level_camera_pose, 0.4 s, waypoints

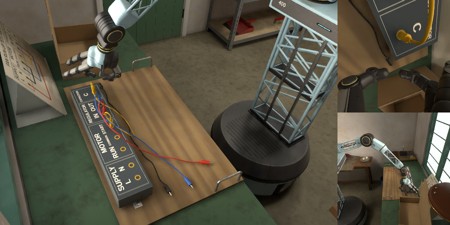R -231 782 957, -26 94 21, -97 -25 -7, 22, tips 0 -24 158, 30 125 157, 0 22 160, -30 124 157. Camera 847, 5 71 70, 100 -7 0
R442696489474594521403475493022t500500500i500500500m500500500r500500500

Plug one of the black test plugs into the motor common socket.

R441699490482594528402484491023t500499500
